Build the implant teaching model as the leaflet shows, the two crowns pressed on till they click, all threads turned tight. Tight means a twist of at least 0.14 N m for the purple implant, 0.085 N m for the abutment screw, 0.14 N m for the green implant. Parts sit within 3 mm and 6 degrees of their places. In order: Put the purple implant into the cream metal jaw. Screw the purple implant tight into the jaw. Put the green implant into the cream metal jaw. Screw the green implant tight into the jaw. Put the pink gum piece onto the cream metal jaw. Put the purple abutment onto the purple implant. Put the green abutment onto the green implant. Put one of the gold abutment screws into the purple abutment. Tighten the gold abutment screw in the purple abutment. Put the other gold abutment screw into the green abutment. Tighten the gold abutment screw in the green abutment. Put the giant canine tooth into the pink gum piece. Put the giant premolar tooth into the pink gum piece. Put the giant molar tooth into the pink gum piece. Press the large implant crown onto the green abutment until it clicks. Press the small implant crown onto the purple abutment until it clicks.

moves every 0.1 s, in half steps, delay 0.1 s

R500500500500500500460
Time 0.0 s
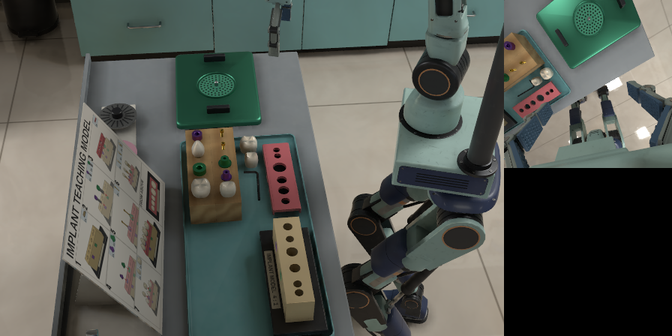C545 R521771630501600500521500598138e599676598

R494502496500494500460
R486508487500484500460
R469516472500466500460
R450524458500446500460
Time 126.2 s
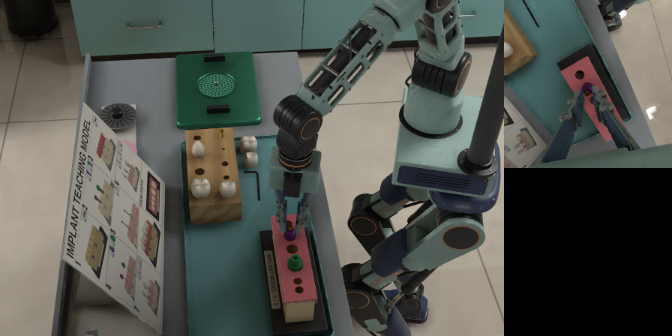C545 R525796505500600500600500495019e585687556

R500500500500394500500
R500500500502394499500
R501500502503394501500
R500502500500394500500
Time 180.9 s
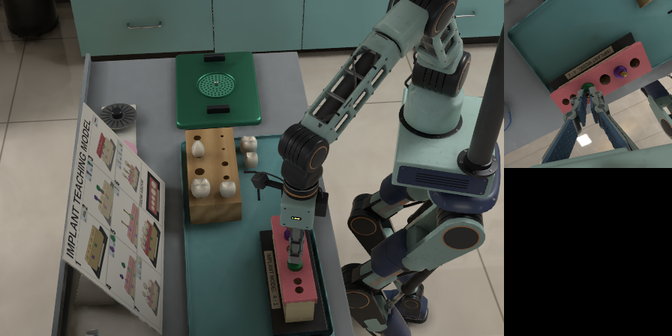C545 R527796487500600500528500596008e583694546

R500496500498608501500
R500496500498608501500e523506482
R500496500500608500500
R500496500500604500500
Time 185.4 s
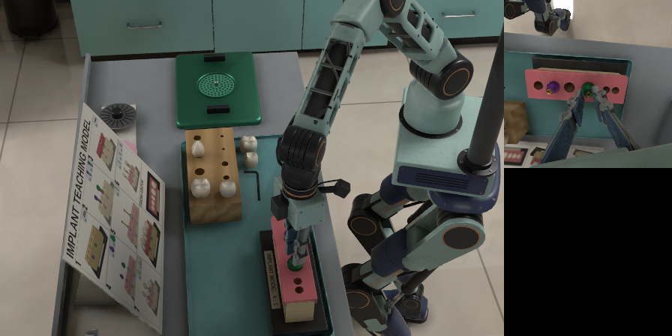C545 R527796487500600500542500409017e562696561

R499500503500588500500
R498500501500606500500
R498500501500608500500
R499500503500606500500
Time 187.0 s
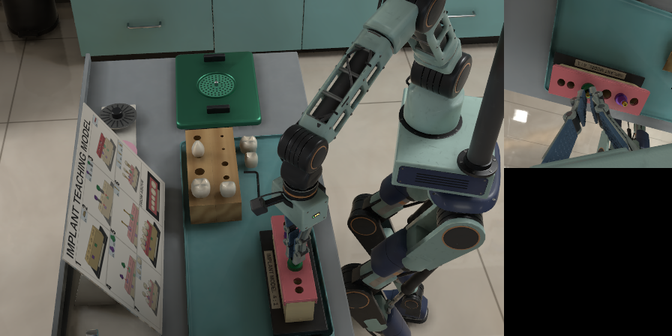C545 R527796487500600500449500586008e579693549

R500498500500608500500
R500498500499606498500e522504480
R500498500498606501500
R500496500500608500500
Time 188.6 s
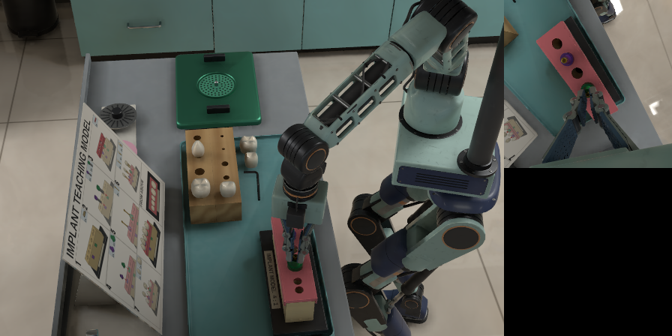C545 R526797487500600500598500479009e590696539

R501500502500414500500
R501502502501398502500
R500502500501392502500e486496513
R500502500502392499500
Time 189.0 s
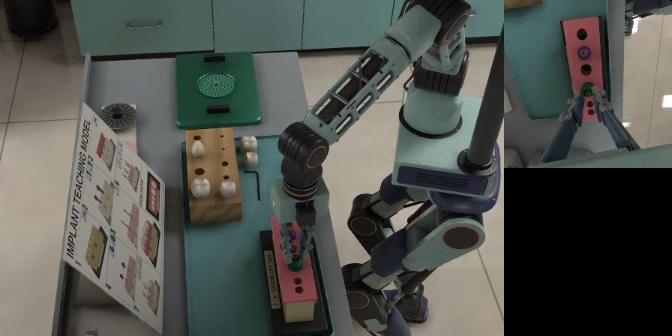C545 R527796487500600500594500535019e587694542

R500500500502394499500
R498498501500394500500
R500500500500394500500
R501500502501394502500
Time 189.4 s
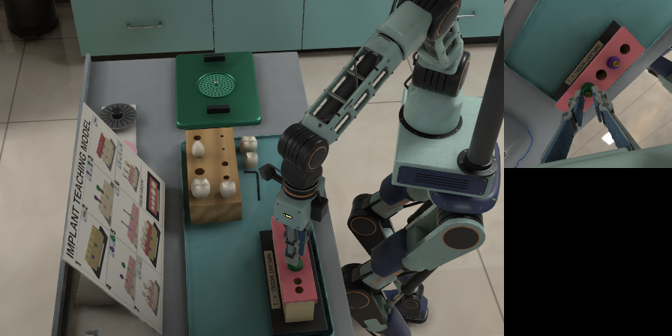C545 R526796487500600500539500592019e583694546

R501500502501394502500
R500500500502394499500
R500502500502392499500
R500502500500392500500
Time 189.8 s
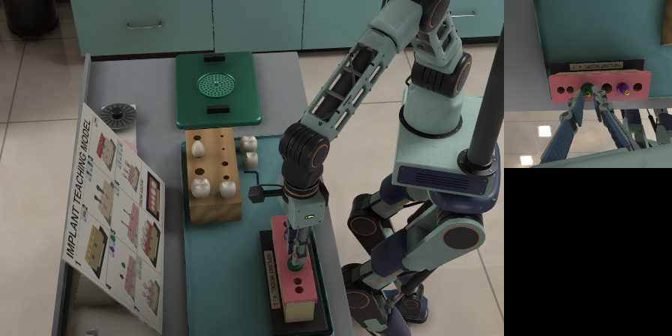C545 R527796487500600500459500591019e579693549

R500498500500394500500e487498510
R500498500500394500500
R500502500501394502500
R499502503501392502500
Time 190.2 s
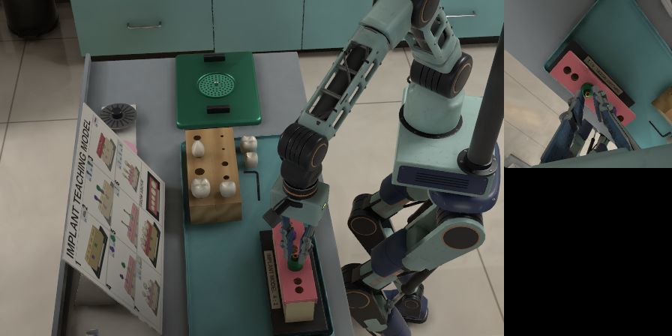C545 R527796487500600500405500532019e576693552

R500500500502392499500
R500500500502394499500
R500500500500392500500
R500500500500394500500
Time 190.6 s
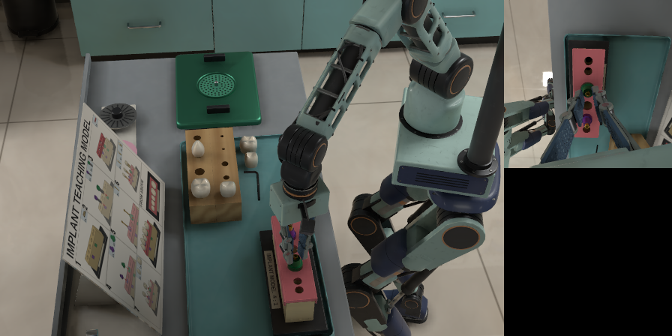C545 R527796487500600500412500452019e571693555

R500500500501394502500
R500500500501394502500
R500500500500402500500e487504510
R500502500500438500500
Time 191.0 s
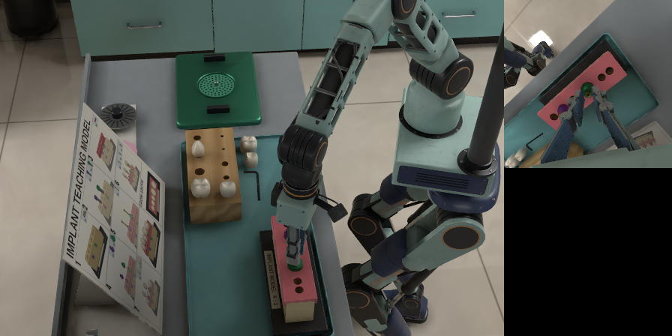C545 R527796487500600500475500403019e567694558

hold
R500500500500498500500
hold
R500500500500500500481
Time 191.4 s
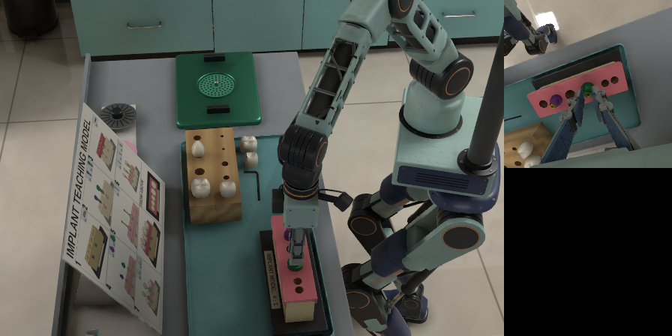C545 R527796487500600500502500400019e566695559

hold
hold
hold
hold
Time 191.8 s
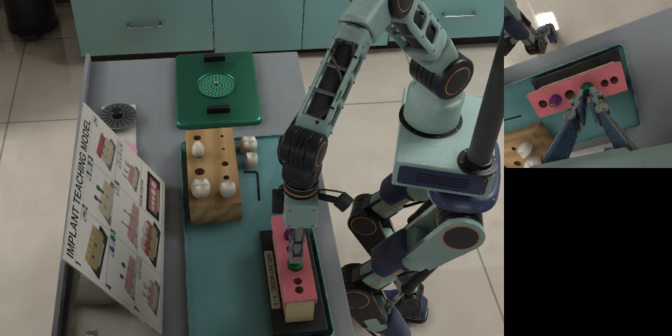C545 R527796486500600500502500400008e566695559

hold
R499500503500508500500
R499500503500546500500
R501500502500588500500
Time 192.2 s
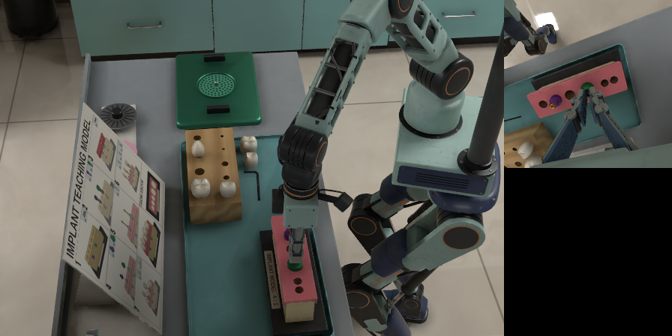C545 R527796486500600500500500400008e566694559

R501500502500606500500
R501500502499606498500
R501500502499608498500
R501500502500608500500
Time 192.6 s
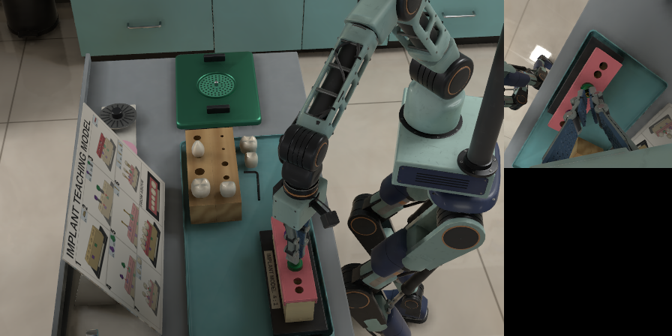C545 R527796487500600499433499426008e570693557

R501498502502608499500
R501498502499606498500
R501498502499608498500
R500498500500608500500
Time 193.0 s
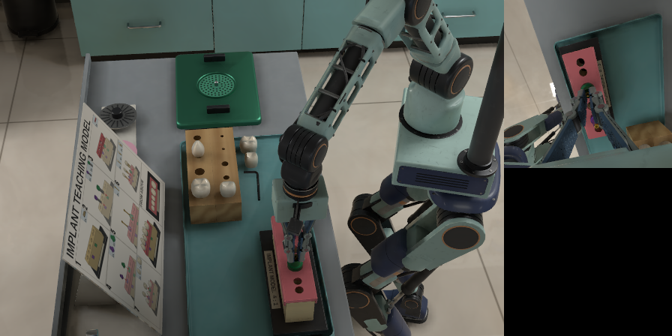C545 R527796487500600500400500499008e574693554

R500498500500608500500e524500479
R500498500500608500500
R500498500500606500500
R501498502500606500500
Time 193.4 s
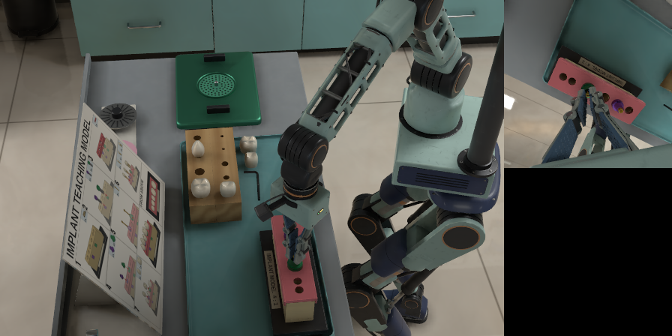C545 R527796487500600500432500573008e578693550

R501498502500608500500
R501498502500604500500
R501498502498584501500
R501498502498566501500
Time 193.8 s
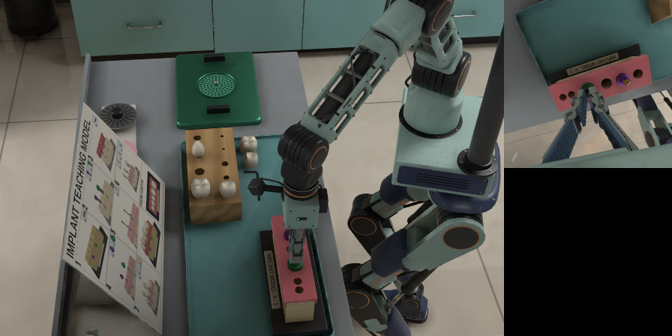C545 R527796487500600500505500600008e582693547

R500498500499550498500
R500498500502536499500
R500498500500526500500
R501498502500522500500
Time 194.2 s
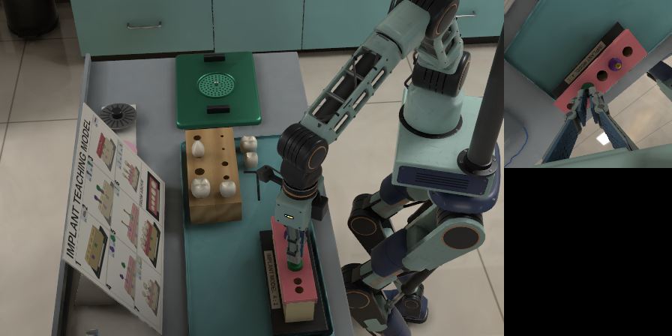C545 R527796487500600500545500590008e583694545

R501498502500522500500
R500498500500520500500
R500498500500520500500
R500498500500520500500
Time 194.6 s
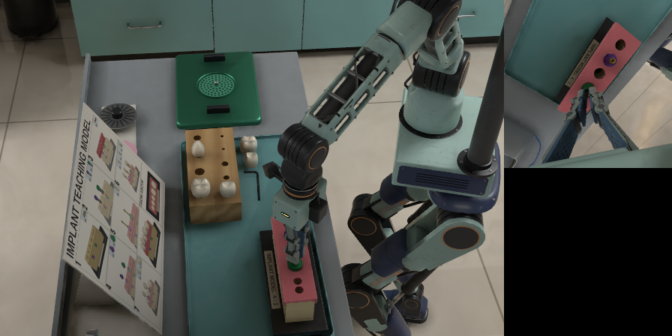C545 R527796487500600500559500581008e584694545

R501498502500520500500
R501498502500520500500e510502493
R500498500500520500500
R500498500500522500500
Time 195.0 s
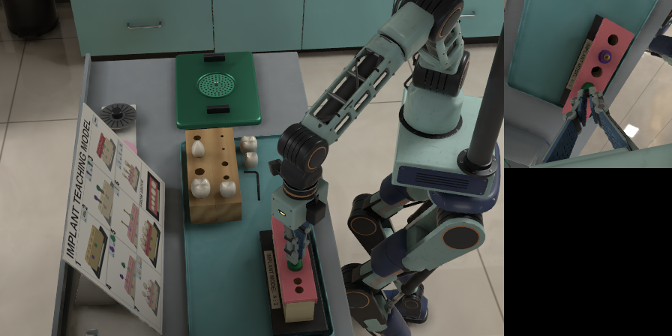C545 R527796487500600500571500571008e585694544

R500498500500522500500
R501498502500520500500
R501498502500520500500
R500498500500520500500
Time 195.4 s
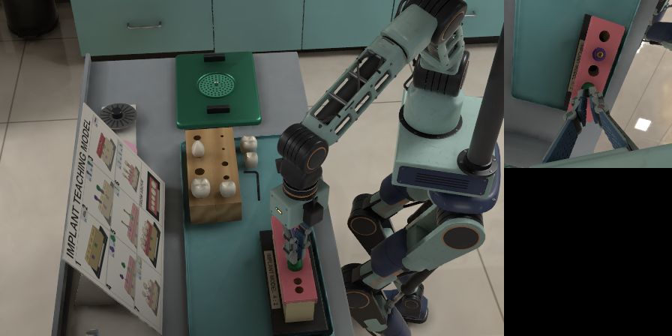C545 R527796487500600500581500558008e586694543

R500498500500520500500
R500498500500522500500
R500498500500522500500
R501498502500520500500
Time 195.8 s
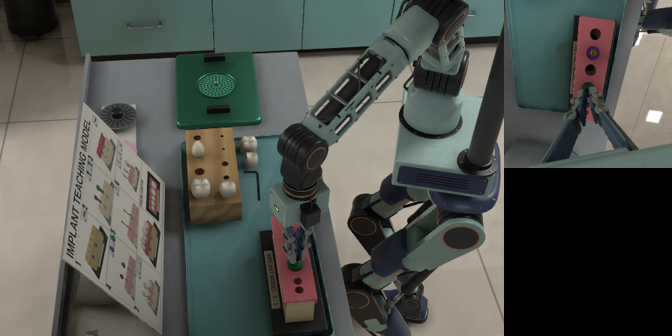C545 R526796487500600500589500545008e587695542

R501498502500514500500
R500498500500510500500
R500498500500508500500
R500498500500506500500
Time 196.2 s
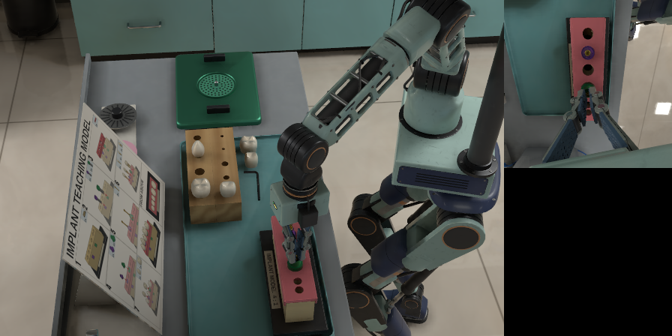C545 R526796487500600500594500534008e587695542

R500498500500506500500
R500498500500508500500
R501498502500508500500
R501498502500508500500
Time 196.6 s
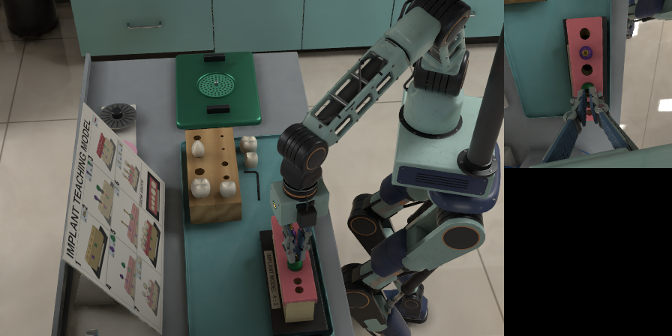C545 R526796487500600500596500529008e588695541

R500498500500508500500
R500498500500506500500
R500498500500506500500
R500498500500508500500
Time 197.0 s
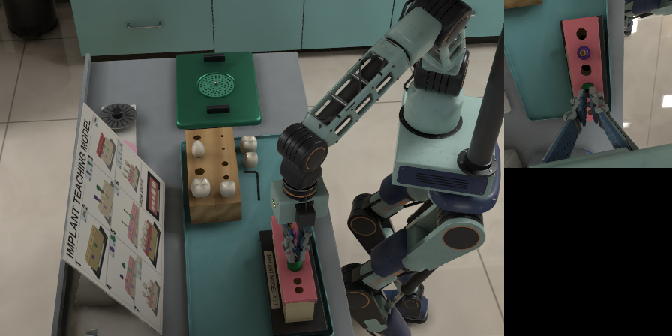C545 R526796487500600500597500524008e588695541

R500498500500508500500
R501498502501508502500
R500500500500498500500
hold
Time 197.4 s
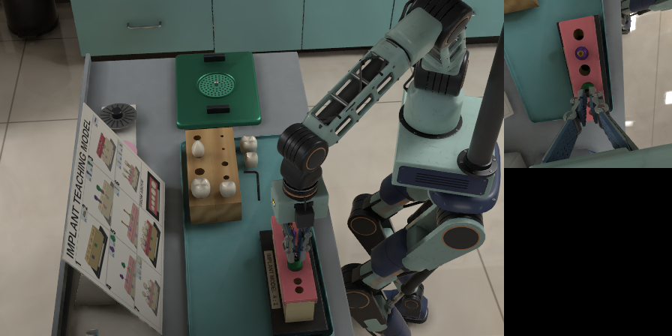C545 R527796487500600500598500519008e588695541

hold
hold
hold
R500500500500510500500
R500500500500520500500
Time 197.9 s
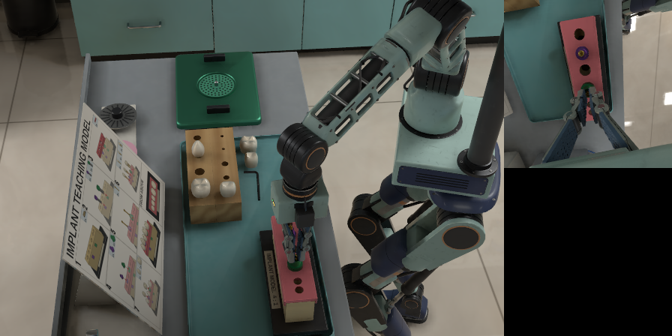C545 R526796487501600500598499521008e588695541

R500500500500524500500
R500500500500522500500
R500500500500516500500
R500500500500512500500
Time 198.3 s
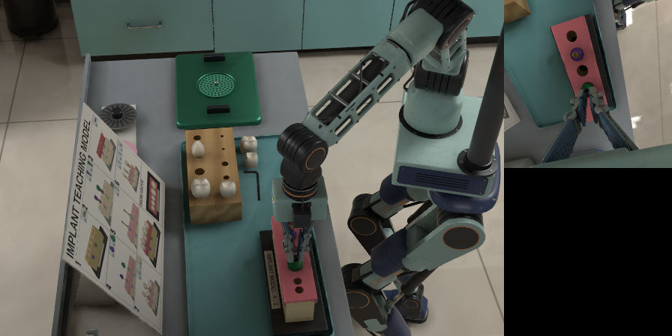C545 R526796487501600500600499506008e589695540

R500500500500510500500
R500500500500508500500
R500500500500508500500
R500500500500508500500
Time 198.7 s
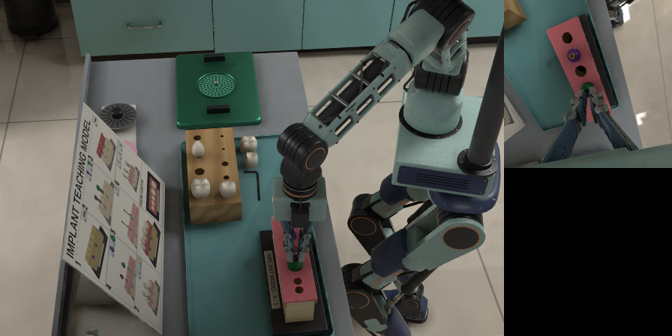C545 R526796487501600500600499499008e589696540

hold
hold
R500500500500502500534
hold
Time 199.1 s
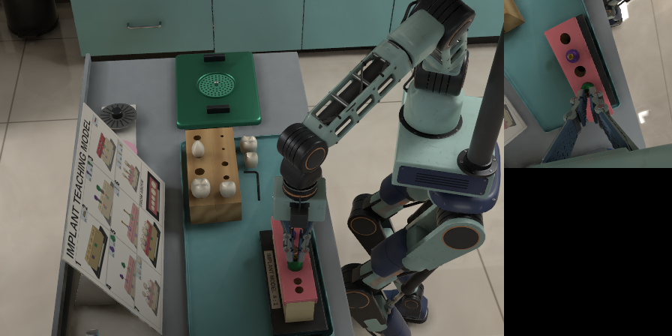C545 R526796487501600500600499496008e589696540

hold
hold
hold
hold
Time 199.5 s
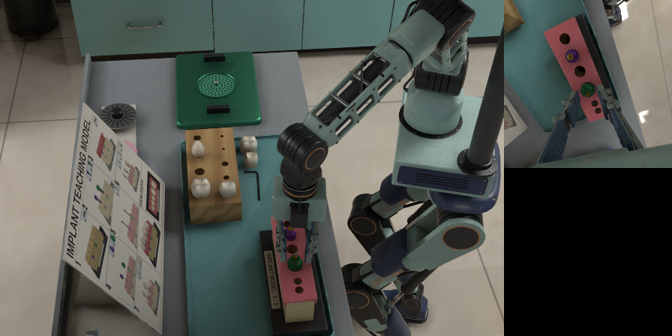C545 R526796487501600500600499495042e589696540

R500498500
R500492500
R499480503
R494464511
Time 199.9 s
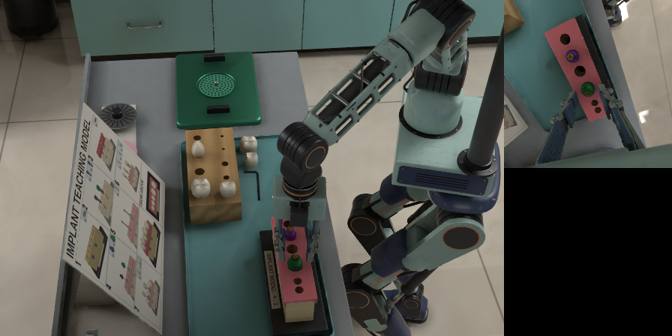C545 R527795487501600500600499495042e589695540

R487450521
R476454541500498500500
R463466561500496500500
R450478582500496500500
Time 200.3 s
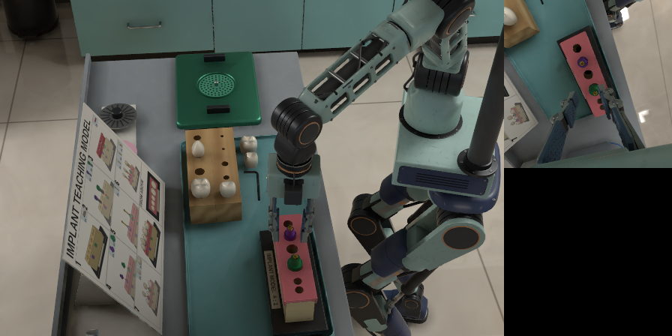C545 R522786493500600500600500496042e589692545

R443484596500496500500
R438488600500496500500
R438492600502494499500
R440496599
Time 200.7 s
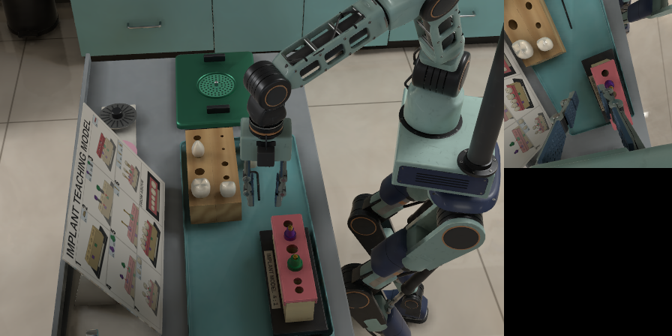C545 R509782514500600499600500499042e585689553

R441498601501496502500
R440500604501494502500
R439506602
R438514600502496499500e459514511
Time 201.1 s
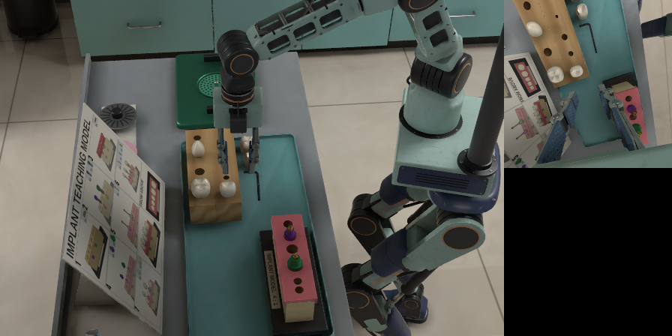C545 R496782536500600499600500504042e578688559

R440518599500494500500
R440522599501494502500
R442528599501496502500
R447532585503496501500
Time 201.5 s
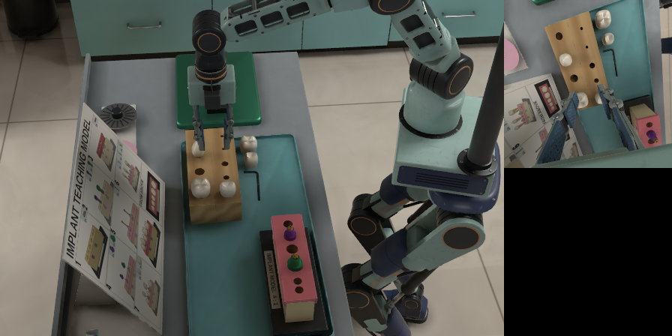C545 R482786558501600499600500507042e568692563

R457532568
R472528547501498502500
R484522529
R492516512
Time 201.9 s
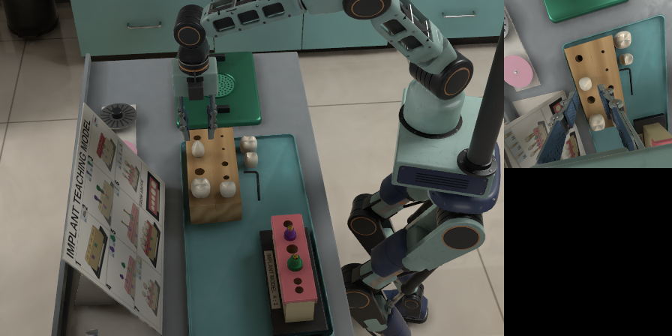C545 R474793571501600500600499509042e558697567

R498510501
hold
R500500500
hold
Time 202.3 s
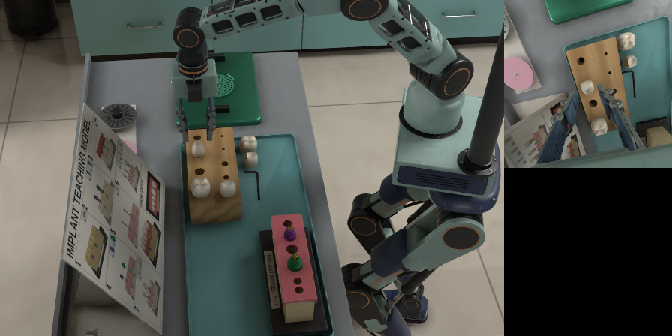C545 R473795572500600500600500509042e557698567

hold
R500504500
R500508500
R500516500
R500522500
